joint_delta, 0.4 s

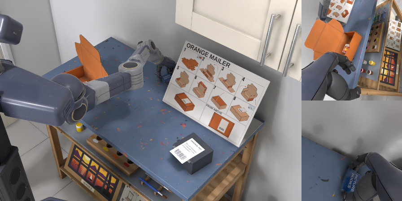R joints 23 80 -101 23 63 -54 56, 721 -401 795, -4 -5 -100, 73 -68 0, 55, tips 15 11 124, 24 81 125, 7 81 125, -10 40 61, -21 40 56. L joints 81 38 -60 128 79 -101 -48, 349 211 917, 24 0 -97, -30 95 -8, 40, tips 15 -20 124, 23 -74 125, 6 -75 125, -10 -40 66, -21 -39 60. Torso joints 507. Base. Camera -778 -728 2039, 71 19 -68, 26 -96 0

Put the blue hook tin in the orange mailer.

R511515505522499481500485t501515499i500493499m500493498r500501496l500500497 L501500500501501499500499t500500500i501501501m500500500r500500500l500500500 B500500500
